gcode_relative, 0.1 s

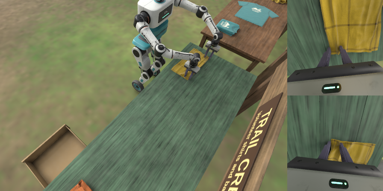R 586 -166 814, -1 0 -100, -100 5 1, 38. L 609 193 814, 0 0 -100, -100 6 0, 38. Base. Camera 813 -1131 1965, -31 40 -86, 77 64 2

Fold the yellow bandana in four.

T1 G91 G1 X1.7 Y-0.1 Z-0.1 A0.0 B0.0 C0.0 S41.1
T2 G91 G1 X1.4 Y0.0 Z0.0 A0.0 B0.0 C0.0 S40.7
